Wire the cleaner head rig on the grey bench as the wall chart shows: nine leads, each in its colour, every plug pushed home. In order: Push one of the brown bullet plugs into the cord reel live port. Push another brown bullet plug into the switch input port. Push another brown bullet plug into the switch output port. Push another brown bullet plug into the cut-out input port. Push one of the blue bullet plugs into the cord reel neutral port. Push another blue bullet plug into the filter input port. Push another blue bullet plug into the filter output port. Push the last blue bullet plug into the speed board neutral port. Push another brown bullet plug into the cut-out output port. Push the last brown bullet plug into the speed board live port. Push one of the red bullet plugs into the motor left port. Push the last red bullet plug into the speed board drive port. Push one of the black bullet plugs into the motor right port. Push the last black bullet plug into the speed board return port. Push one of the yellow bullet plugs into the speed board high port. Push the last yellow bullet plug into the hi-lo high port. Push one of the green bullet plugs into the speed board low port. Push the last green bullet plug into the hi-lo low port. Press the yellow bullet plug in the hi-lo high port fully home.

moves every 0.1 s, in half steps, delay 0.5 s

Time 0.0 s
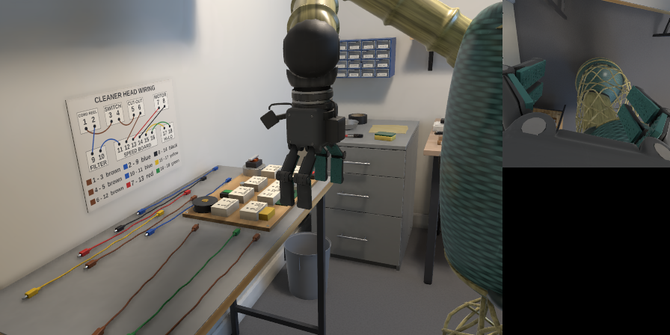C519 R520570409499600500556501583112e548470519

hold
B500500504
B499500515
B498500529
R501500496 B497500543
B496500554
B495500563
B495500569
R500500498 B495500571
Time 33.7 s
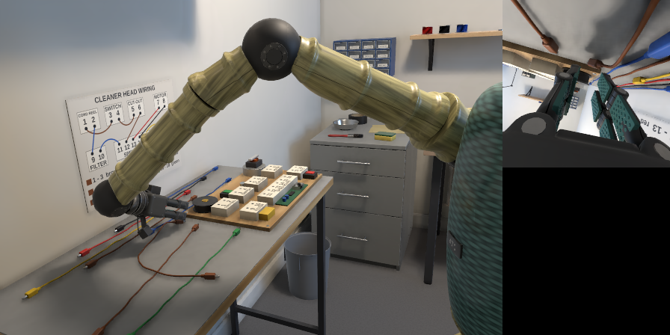C519 R439616509547547575415500553030e505518456

R498500504507520493500
R498500501504514495500
hold
R500498500502502499500
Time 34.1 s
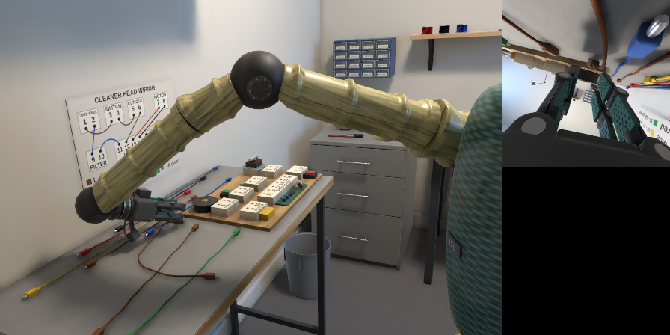C519 R437617509569537563432500574030e498534462

hold
hold
R502512499500494500493
R502524496500490500500
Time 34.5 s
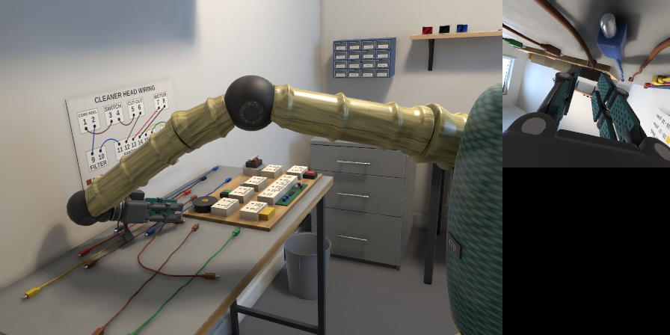C519 R436617510578531554443500582030e496541465

R499524496500492500500
R500520497500496500500
R503512500
hold
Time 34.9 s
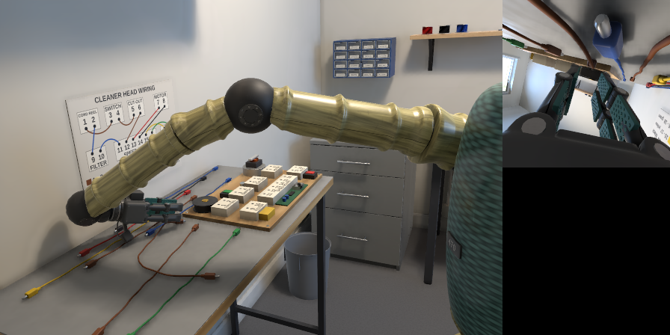C519 R436617510578531555443500582030e496541465

R501508502497500500490
R501506502497500500490
R502508499498500501478
hold
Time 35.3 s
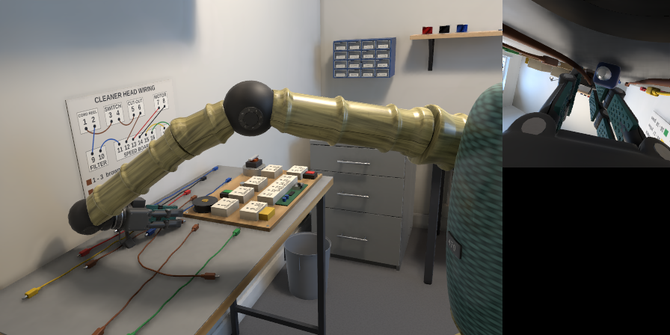C519 R436621509575531558439500579023e496543463

hold
hold
hold
hold
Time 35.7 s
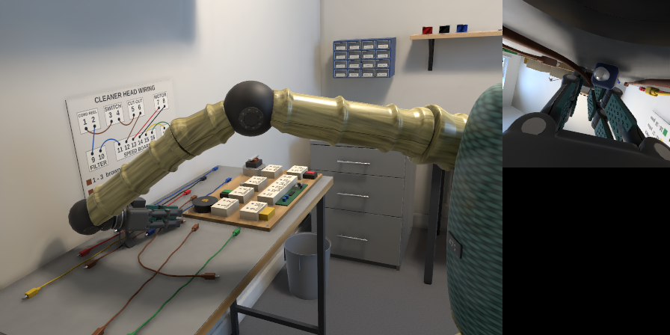C519 R436621510575531559438499579012e496542463

R504484499495500503500
R509460499490500510500
R524430503484502519500e535392497
R542418505480502527500e554358496
R557428504477500531500e570350485
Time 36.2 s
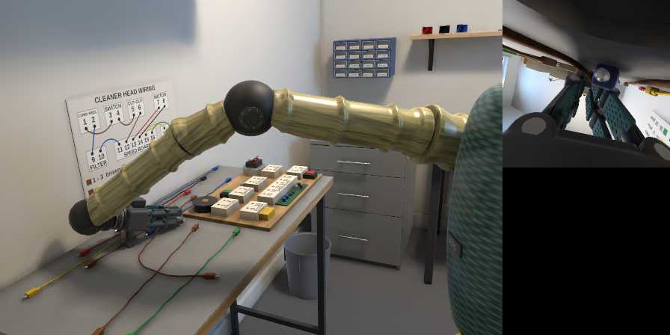C519 R436621509575531559438499579011e496543463

R568442503476500532500e580356485
R577448502474502533500e589366477
R587448505471504535500e598374455
R591446504472508537500e602388440
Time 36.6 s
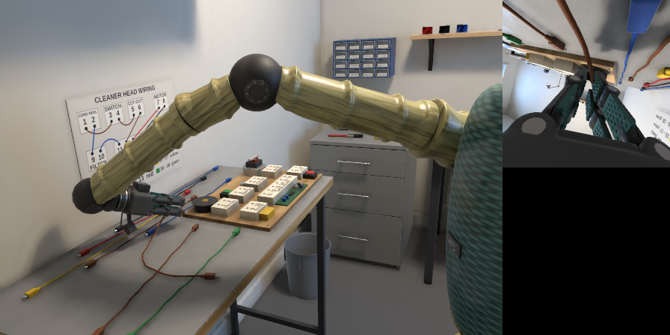C519 R442609510570546555438500579011e503521462

R591444504473516538500e609392467
R591446504474522540500e616394512
R589452501476526539500
R588454499478530538500
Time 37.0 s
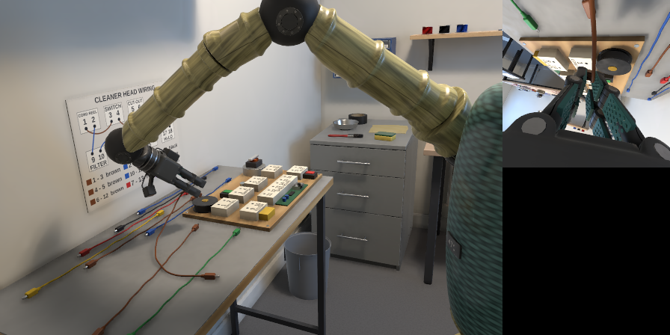C519 R459598511555572543439500579011e523491456

R585454496480530538500
R585454496482530540500
R587456498484530540500e648436523
R581464504489532540500e631456491
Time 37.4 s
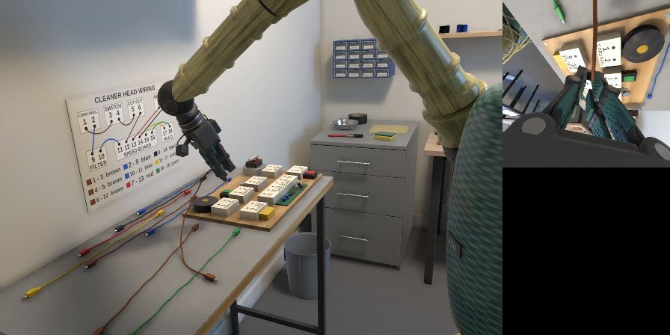C519 R479587512535592520451499587011e548468455

R560486526495538531500e571480469
R525510543498544518500e507502471
R461534535500546507500e432522477
R407548521501546502500e382542478
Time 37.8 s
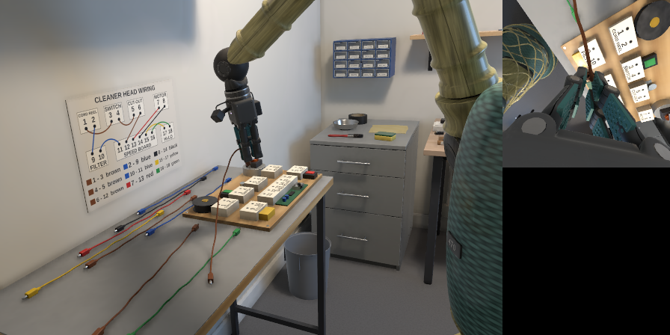C519 R498577511507600502473500596011e580451462

R381554508502544499500e373550489
R381554501503540500500
R398556501501536502500
R419562496500530503500
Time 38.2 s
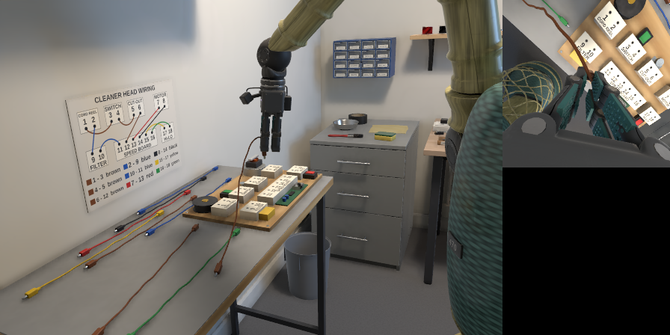C519 R503578518490599500505501600011e584450457

R448566495501520502500
R474564498501510502500
R490552497
R498536497e480514507
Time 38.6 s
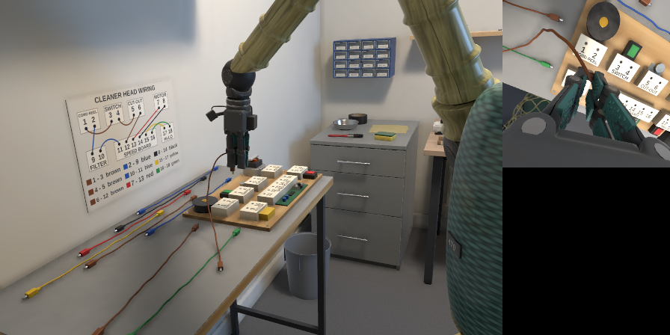C519 R478590520492600503536500593011e557462454

R500518497500500500500
hold
R500498500
hold
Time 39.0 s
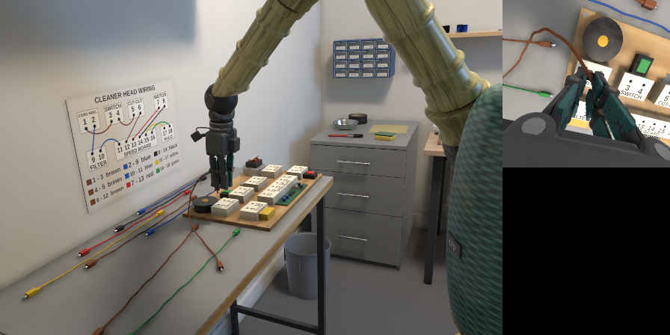C519 R471604519491600504545500589011e546470456

hold
R502510499
R503520498502500499500
R500522497
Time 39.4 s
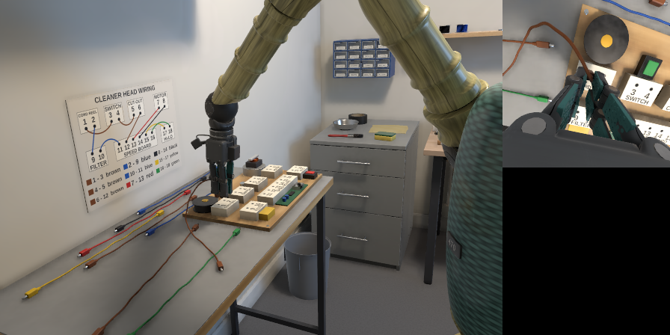C519 R471606519491600504545500589011e544471456

R500516497
R502512499
R500514500
R500514500500500500500
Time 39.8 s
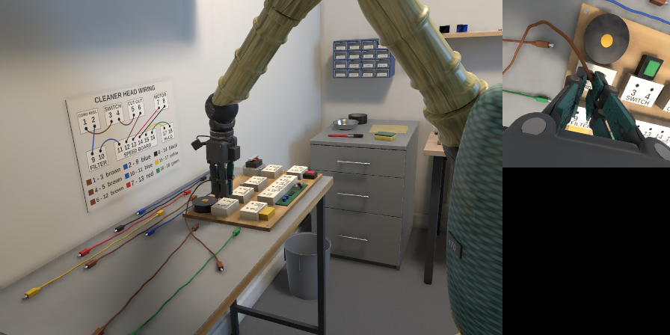C519 R471608519492600505545500589011e543471456

hold
hold
hold
hold
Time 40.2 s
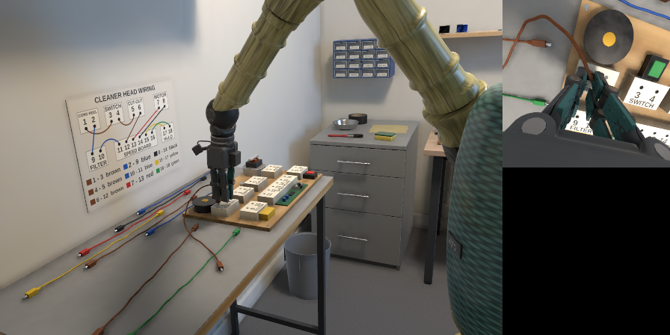C519 R471611519491599505545499589011e542472457

R500516500
R500524500
R500520500
hold
hold
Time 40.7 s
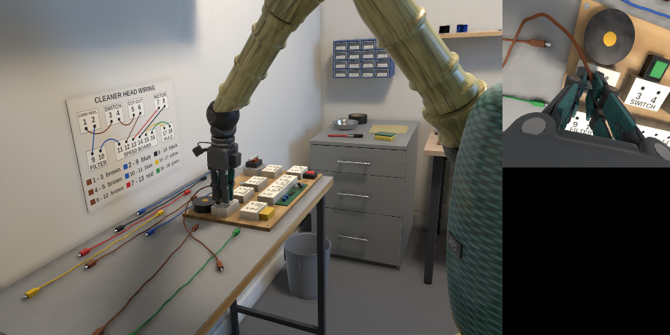C519 R471611519491599505545499589011e542472457

R500508500
R500498500
R500496500
hold
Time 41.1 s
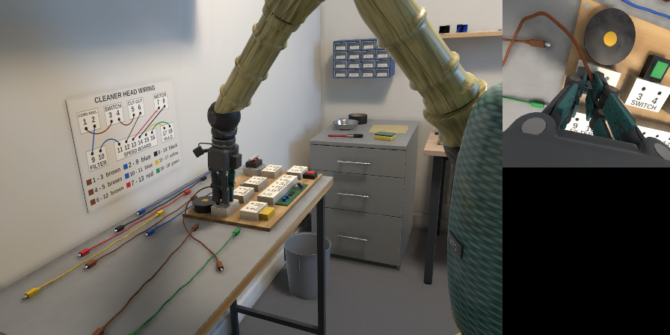C519 R471612519490599506545499589011e542472457

hold
R500498500500500500514
R500500500500500500510
hold
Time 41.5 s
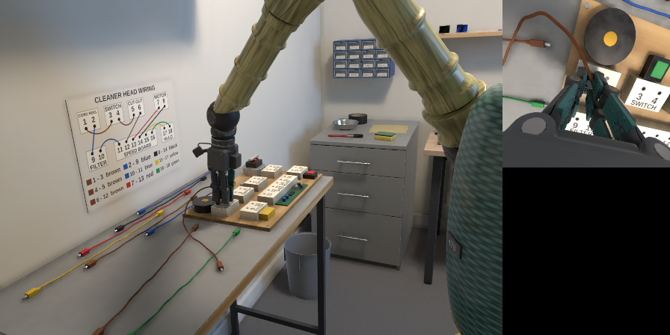C519 R471612519491599505545499589011e542473457

hold
hold
hold
hold
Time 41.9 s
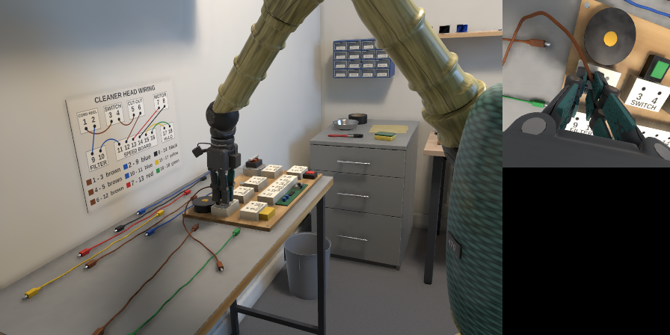C519 R471612519491600505545499589021e542472457

R508476494
R516448491500502500509
R519420489499504498500e543476457
R520406486495510493500e544476455
R518422477490524485500e534480479
R519446467484538477500e511494495
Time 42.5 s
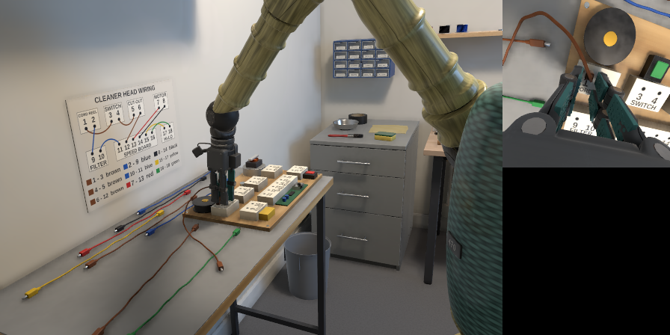C519 R471611519492600505545499589021e543471456

R521470463479544473500e503496518
R525488458477546474500e497498527
R531494457476546476500
R529496455473546480500
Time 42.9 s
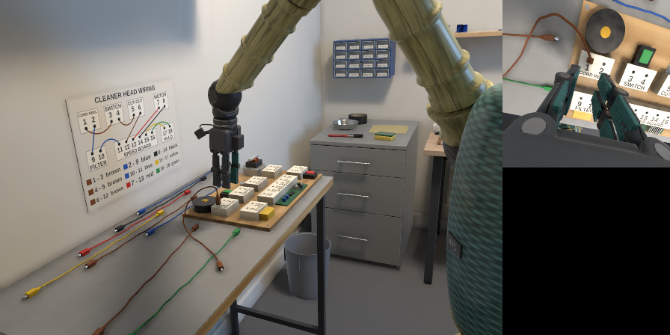C519 R475594516495600503551500586030e552466449

R528496456471546484500
R531496457471548486500
R537498455477550492500
R537498452487552495500e530484477
